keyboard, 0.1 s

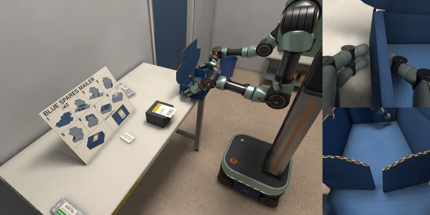R 263 713 1168, -51 34 -79, -84 0 54, 126, tips 0 -86 136, 12 89 136, -12 87 137. L 112 722 1000, -54 67 50, 60 -11 79, 20, tips 0 18 144, 12 -18 146, -12 -19 146. Base. Camera 750, -4 64 76, 100 6 0

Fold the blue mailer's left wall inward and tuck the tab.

L> z11 thumb 0 1 0
